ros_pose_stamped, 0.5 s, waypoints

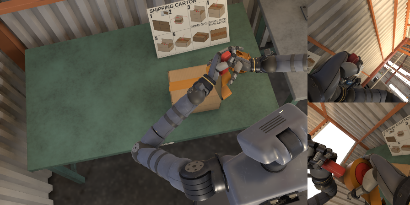R 492 -10 401, -36 93 1, 93 36 -2, 96, tips 15 -18 119, 22 105 123, 4 105 125, -12 105 122, -28 106 101. L 459 -74 549, -15 -98 13, -94 10 -31, 0, tips 38 -77 97, 24 -75 127, 5 -36 72, -8 -30 70, -21 -34 94. Base. Camera -91 281 1674, 39 1 -92, -27 -95 -12
right_pose: {position: {x: 0.4925, y: -0.0098, z: 0.4013}, orientation: {x: -0.406, y: -0.575, z: -0.395, w: 0.590}}
right_gripper: {position: 0.0960}
right_thumb: {thumb_x: 0.0155, thumb_y: -0.0176, thumb_z: 0.1190}
right_index: {index_x: 0.0216, index_y: 0.1046, index_z: 0.1231}
right_middle: {middle_x: 0.0042, middle_y: 0.1049, middle_z: 0.1254}
right_ring: {ring_x: -0.0124, ring_y: 0.1045, ring_z: 0.1217}
right_little: {little_x: -0.0278, little_y: 0.1059, little_z: 0.1006}
left_pose: {position: {x: 0.4590, y: -0.0741, z: 0.5490}, orientation: {x: 0.345, y: -0.563, z: 0.574, w: 0.485}}
left_gripper: {position: 0.0000}
left_thumb: {thumb_x: 0.0377, thumb_y: -0.0769, thumb_z: 0.0971}
left_index: {index_x: 0.0243, index_y: -0.0751, index_z: 0.1267}
left_middle: {middle_x: 0.0055, middle_y: -0.0362, middle_z: 0.0724}
left_ring: {ring_x: -0.0083, ring_y: -0.0304, ring_z: 0.0698}
left_little: {little_x: -0.0213, little_y: -0.0340, little_z: 0.0942}
base: {forward: 0.0000, left: 0.0000, turn_left: 0.000}

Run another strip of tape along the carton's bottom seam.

right_pose: {position: {x: 0.4924, y: -0.0091, z: 0.4013}, orientation: {x: -0.409, y: -0.573, z: -0.393, w: 0.591}}
right_gripper: {position: 0.0924}
right_thumb: {thumb_x: 0.0155, thumb_y: 0.0026, thumb_z: 0.1244}
right_index: {index_x: 0.0195, index_y: 0.0896, index_z: 0.1271}
right_middle: {middle_x: 0.0041, middle_y: 0.0868, middle_z: 0.1264}
right_ring: {ring_x: -0.0106, ring_y: 0.0947, ring_z: 0.1238}
left_pose: {position: {x: 0.4578, y: -0.0755, z: 0.5504}, orientation: {x: 0.343, y: -0.564, z: 0.575, w: 0.483}}
left_gripper: {position: 0.0583}
left_thumb: {thumb_x: 0.0210, thumb_y: -0.0083, thumb_z: 0.1243}
left_index: {index_x: 0.0214, index_y: -0.0989, index_z: 0.1243}
left_middle: {middle_x: 0.0047, middle_y: -0.0925, middle_z: 0.1227}
left_ring: {ring_x: -0.0126, ring_y: -0.0934, ring_z: 0.1191}
left_little: {little_x: -0.0238, little_y: -0.0791, little_z: 0.1106}
